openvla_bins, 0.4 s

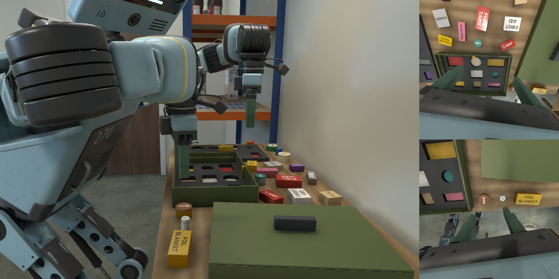R -62 60 650, -2 97 24, 24 24 -94, 60. L 109 -56 800, -1 97 23, -11 23 -97, 110. Base. Camera 341, 1 -97 -23

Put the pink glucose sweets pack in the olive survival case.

130 141 86 130 20 101 106 161 162 183 128 116 125 255 128 128 128
